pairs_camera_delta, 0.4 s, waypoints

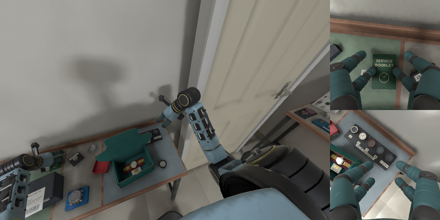R -9 50 622, -45 44 78, 50 -60 63, 40, tips 19 -28 131, 19 28 131, -19 28 131, -19 -28 131. L -600 266 646, -25 27 93, 89 -31 33, 67, tips 19 42 131, 19 -42 132, -19 -26 132, -19 24 131. Base. Camera 1520, 0 -72 -70

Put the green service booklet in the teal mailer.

R: position x=+0 y=+0 z=+0 rotation rx=-0.1 ry=+0.4 rz=+0.3 grip=+1 thumb thumb_x=+0 thumb_y=+0 thumb_z=+0 index index_x=+0 index_y=+0 index_z=+0 middle middle_x=+0 middle_y=+0 middle_z=+0 ring ring_x=+0 ring_y=+0 ring_z=+0 | L: position x=+9 y=-44 z=-51 rotation rx=-0.2 ry=+0.6 rz=-0.1 grip=+1 thumb thumb_x=+0 thumb_y=+1 thumb_z=+0 index index_x=+0 index_y=+0 index_z=+0 middle middle_x=+0 middle_y=+19 middle_z=-6 ring ring_x=+0 ring_y=-18 ring_z=-6 | base forward=+0 left=-1 turn_left=+0.0
